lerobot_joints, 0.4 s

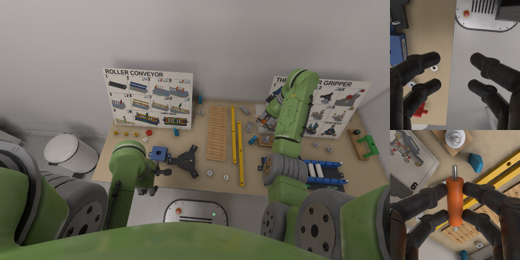R joints 15 2 49 58 131 145 -31, 528 -279 146, 0 14 -99, -78 62 8, 14, tips 18 -15 146, 18 15 146, -18 15 146, -18 -15 146. L joints -8 -62 47 129 63 -152 75, 216 181 161, 0 0 -100, -100 -6 0, 33, tips 18 25 146, 18 -25 147, -18 -25 147, -18 25 147. Torso joints 765. Base. Camera 98 10 813, 47 3 -88, 8 -100 0
{"right_j1.pos": 15.1, "right_j2.pos": 2.5, "right_j3.pos": 49.2, "right_j4.pos": 57.8, "right_j5.pos": 131.0, "right_j6.pos": 144.6, "right_j7.pos": -31.2, "right_grip.pos": 11, "right_thumb_x.pos": 18.0, "right_thumb_y.pos": -14.6, "right_thumb_z.pos": 146.0, "right_index_x.pos": 18.4, "right_index_y.pos": 15.4, "right_index_z.pos": 146.2, "right_middle_x.pos": -18.4, "right_middle_y.pos": 14.8, "right_middle_z.pos": 146.0, "right_ring_x.pos": -18.4, "right_ring_y.pos": -14.9, "right_ring_z.pos": 145.9, "left_j1.pos": -8.4, "left_j2.pos": -62.3, "left_j3.pos": 47.2, "left_j4.pos": 129.4, "left_j5.pos": 63.1, "left_j6.pos": -151.7, "left_j7.pos": 74.9, "left_grip.pos": 27, "left_thumb_x.pos": 18.4, "left_thumb_y.pos": 24.6, "left_thumb_z.pos": 146.5, "left_index_x.pos": 18.4, "left_index_y.pos": -24.9, "left_index_z.pos": 146.6, "left_middle_x.pos": -18.4, "left_middle_y.pos": -24.9, "left_middle_z.pos": 146.6, "left_ring_x.pos": -18.4, "left_ring_y.pos": 24.9, "left_ring_z.pos": 146.7, "t1.pos": 764.9, "forward.pos": 0.0, "left.pos": 0.0, "turn_left.pos": 0.0}

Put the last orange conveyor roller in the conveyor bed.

{"right_j1.pos": 14.3, "right_j2.pos": 2.9, "right_j3.pos": 48.9, "right_j4.pos": 57.7, "right_j5.pos": 130.8, "right_j6.pos": 144.5, "right_j7.pos": -30.4, "right_grip.pos": 0, "right_thumb_x.pos": 18.0, "right_thumb_y.pos": 1.1, "right_thumb_z.pos": 138.8, "right_index_x.pos": 18.4, "right_index_y.pos": -7.4, "right_index_z.pos": 136.0, "right_middle_x.pos": -18.4, "right_middle_y.pos": -6.7, "right_middle_z.pos": 136.2, "right_ring_x.pos": -18.4, "right_ring_y.pos": 6.8, "right_ring_z.pos": 135.7, "left_j1.pos": -6.0, "left_j2.pos": -61.7, "left_j3.pos": 47.0, "left_j4.pos": 129.0, "left_j5.pos": 63.8, "left_j6.pos": -152.1, "left_j7.pos": 73.1, "left_grip.pos": 26, "left_thumb_x.pos": 18.4, "left_thumb_y.pos": 24.4, "left_thumb_z.pos": 145.9, "left_index_x.pos": 18.4, "left_index_y.pos": -24.7, "left_index_z.pos": 146.1, "left_middle_x.pos": -18.4, "left_middle_y.pos": -24.7, "left_middle_z.pos": 146.1, "left_ring_x.pos": -18.4, "left_ring_y.pos": 24.7, "left_ring_z.pos": 146.1, "t1.pos": 764.9, "forward.pos": -37.6, "left.pos": -83.6, "turn_left.pos": 0.1}
